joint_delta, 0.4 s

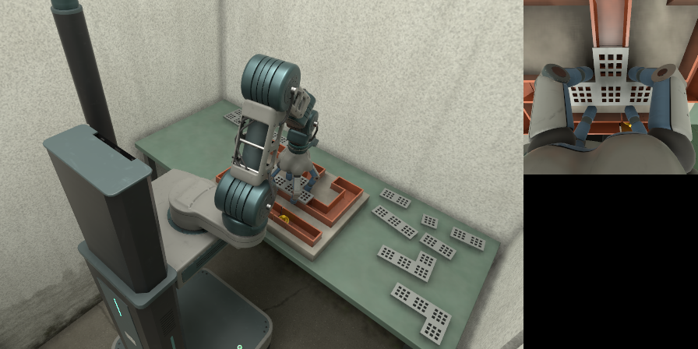R joints 85 -94 10 130 0 40 146, 362 -123 72, 0 0 -100, -74 -68 0, 86, tips 0 -53 157, 52 0 158, 0 52 158, -52 0 157. Torso joints 564. Base. Camera -384 -527 857, 61 43 -66, 62 -78 6

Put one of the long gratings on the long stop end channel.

R484505471476500552486501t500500500i501500500m500500500r499500500 B500500500
